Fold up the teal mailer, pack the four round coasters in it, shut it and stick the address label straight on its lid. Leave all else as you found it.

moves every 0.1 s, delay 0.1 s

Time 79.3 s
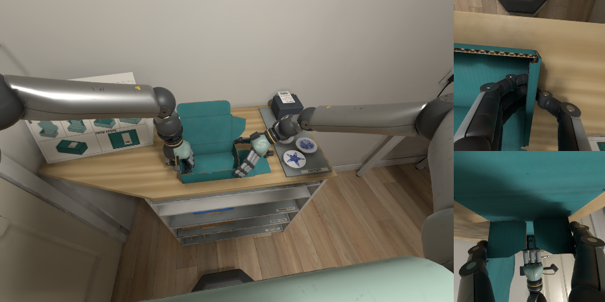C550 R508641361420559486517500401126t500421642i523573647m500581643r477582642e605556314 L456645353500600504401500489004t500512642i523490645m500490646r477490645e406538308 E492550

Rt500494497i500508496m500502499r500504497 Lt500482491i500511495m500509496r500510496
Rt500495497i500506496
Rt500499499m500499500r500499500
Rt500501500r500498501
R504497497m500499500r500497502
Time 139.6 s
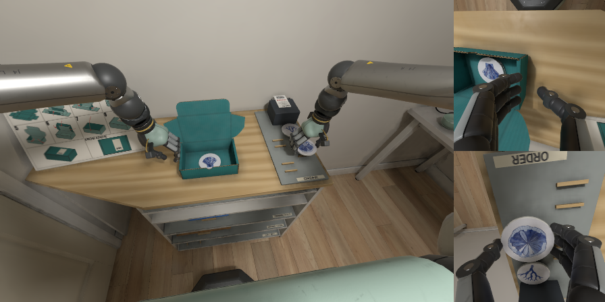C550 R579637372499600503401500490085t500446645i523542647m500548647r477542646e612539308 L447627352520598506403521491026t500523645i523479647m500479647r477479647e386530294 E492550

R454471482e490486505
R450479480501500500500e485487509
R448485481e481490512
R448488481501500501500e478493514
R448491481501500501500e475494515
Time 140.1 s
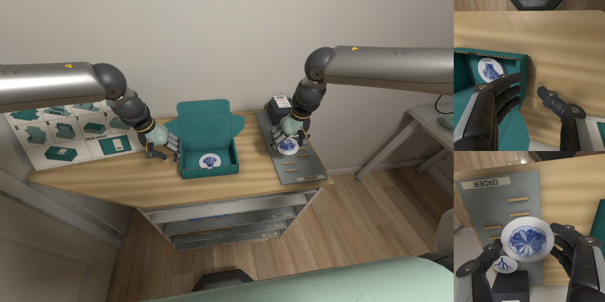C550 R553625363500600506401500489085t500446645i523542647m500548647r477542646e607532311 L448627352521598506403521491026t500523645i523479647m500479647r477479647e387530295 E492550

R447492480501500501500e468488516
R446494481e463485516
R445495482501500501500e461489516
R447497484e459497516
R446499486e456498515
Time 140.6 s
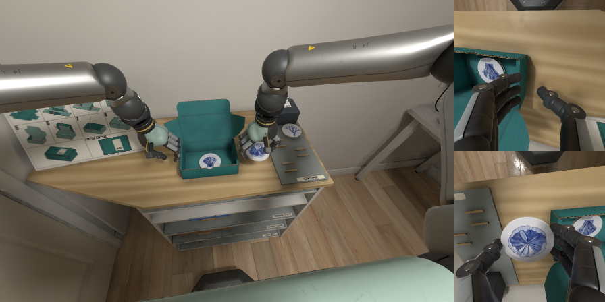C550 R524622354499600508401500490085t500446645i523542647m500548647r477542646e590526319 L448627352521598506403521491026t500523645i523479647m500479647r477479647e387530294 E492550

R447500491
R449500496
R450500501
R451502506
R456504517
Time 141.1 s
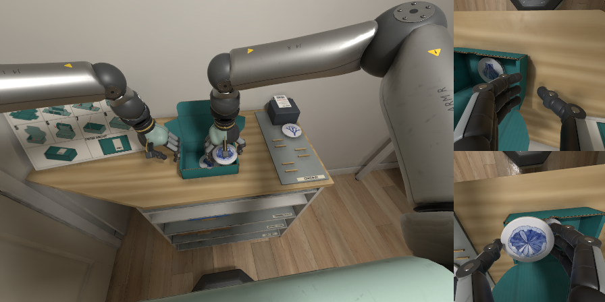C550 R495623353499600508401500490085t500446645i523542647m500548647r477542646e565527326 L448627352521598506403521491026t500523645i523479647m500479647r477479647e387530294 E492550

R462508524
R479519517500499500500
R495530506499499500500e485519503
R502534501499500501500e491519503
R503533500499500501500
